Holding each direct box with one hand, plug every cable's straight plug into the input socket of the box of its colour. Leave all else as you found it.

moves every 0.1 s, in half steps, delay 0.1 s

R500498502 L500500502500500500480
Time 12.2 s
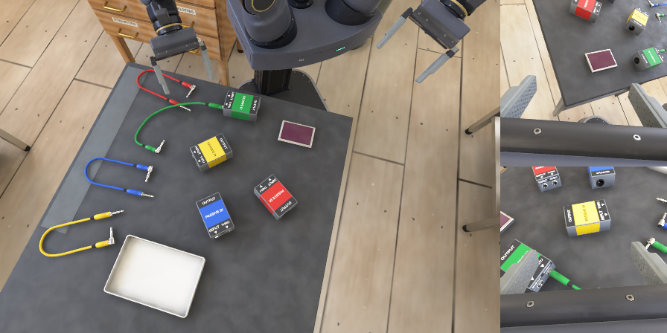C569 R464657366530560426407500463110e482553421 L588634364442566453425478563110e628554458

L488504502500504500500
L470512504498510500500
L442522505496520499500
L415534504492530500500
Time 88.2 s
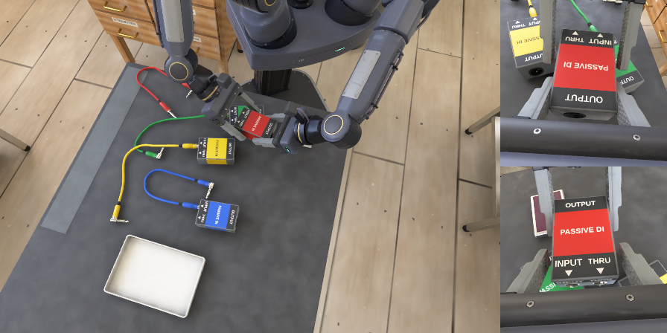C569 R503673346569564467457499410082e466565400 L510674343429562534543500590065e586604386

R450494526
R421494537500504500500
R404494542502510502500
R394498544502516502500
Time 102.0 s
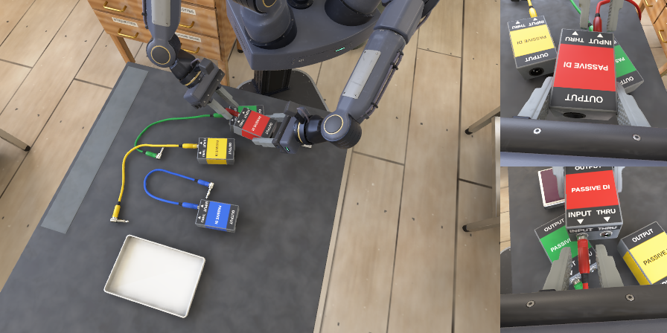C569 R491672356566569469457500410034e469562406 L510674343429562534543500590065e586604386

hold
R499494504
R495484507
R490468510 L505496495500496500500
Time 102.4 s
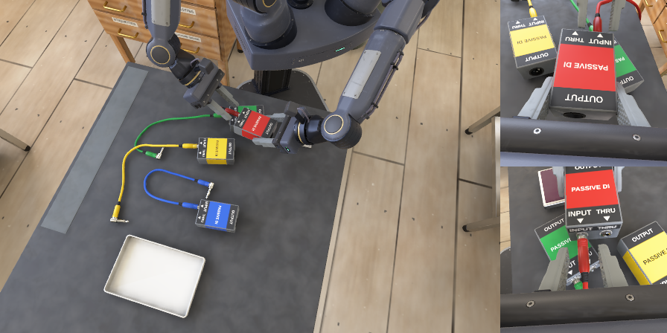C569 R491672356566569469457500410034e469562406 L510674343429562534543500590065e586604386

R482450512 L512496479500490502500
R480440512 L523496459500480502500
R487442508 L535500438500470502500
R495458505 L545500423500464502500
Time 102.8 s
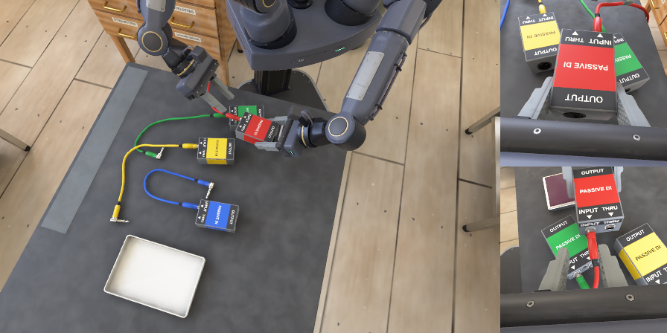C569 R488663357565569469457500410034e474558413 L512674338427562529537500593065e587605385

R500494502 L547498416500462502500
R500520502 L551500411500460502500
R501530504 L547502416498462502500
R501524504 L543510427498466502500
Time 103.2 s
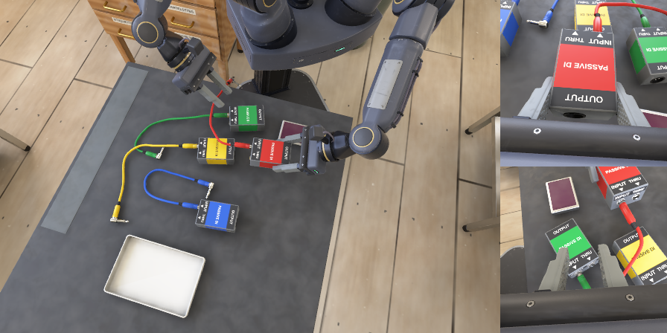C569 R487661358565569469457500410034e475557414 L521674321422562509511499599065e593607384

L532526445498472502500
L519544470500484502500
L510552488
L504548497500498500500
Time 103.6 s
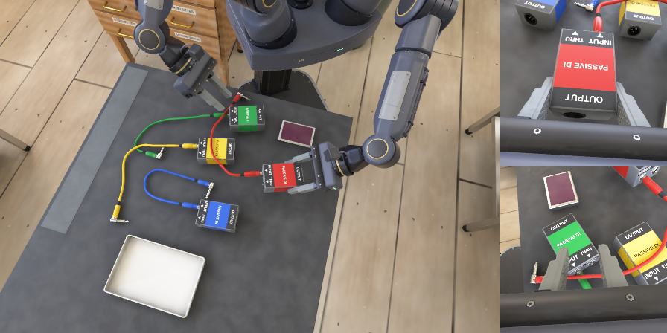C569 R487664358566569469457500410034e473558412 L528681309421561494492500600065e595615381

L500530502
L501514504
hold
hold
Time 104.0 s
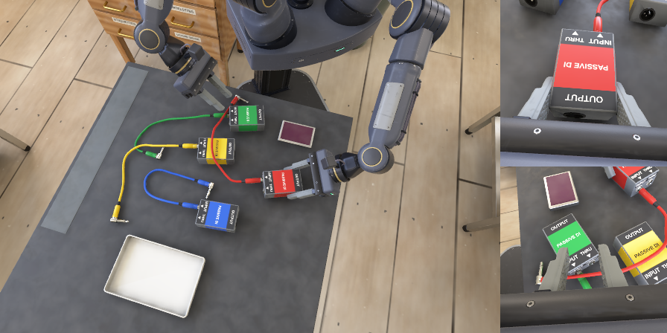C569 R487664358566569469457500410034e473558412 L528687309421561494492499600065e595618381

L500498502500500502515
hold
hold
hold
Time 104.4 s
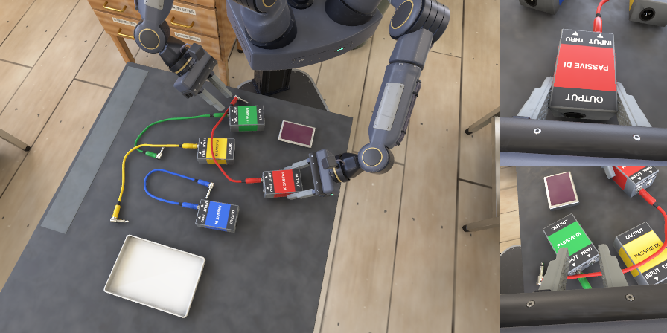C569 R487664358566569469457500410034e473558412 L528687309421561494492499600073e595619381

L503498504
L505486503
L507468503
L513442504
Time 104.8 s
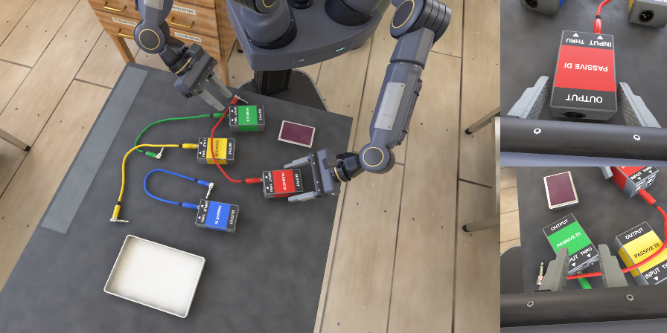C569 R487664358566569469457500410034e473558412 L528686309421561494492499600080e595618381

L521418506
L534408506
L544412508
L546426508
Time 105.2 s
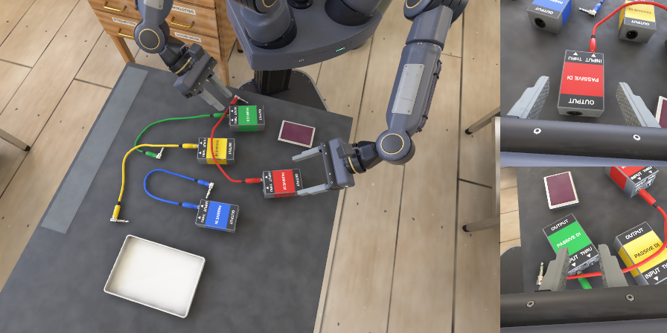C569 R487664358566569469457500410034e473558412 L533670309421561494492500600080e599608383

L538446505
L521472504
hold
hold
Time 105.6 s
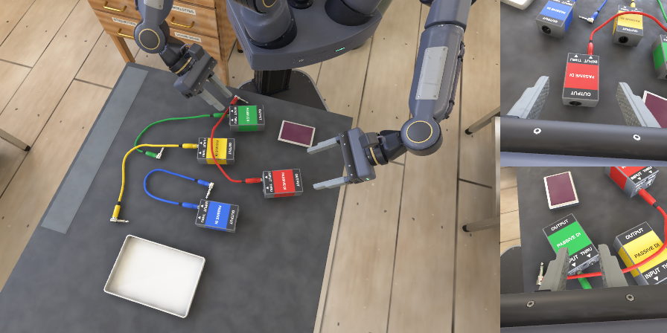C569 R487664358566569469457500410034e473558412 L540661310421561494492499600080e603600386

hold
hold
hold
L501498504
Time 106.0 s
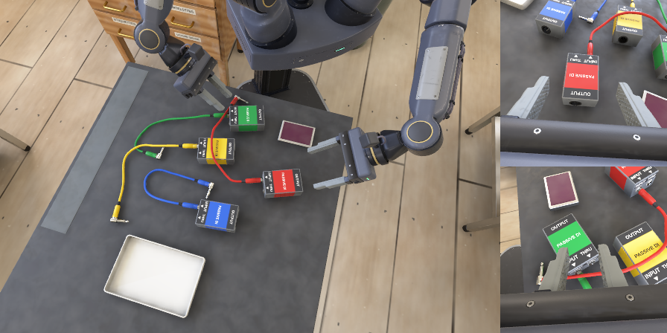C569 R487664358566569469457500410034e473558412 L540661310421561494492499600080e603600386

hold
hold
hold
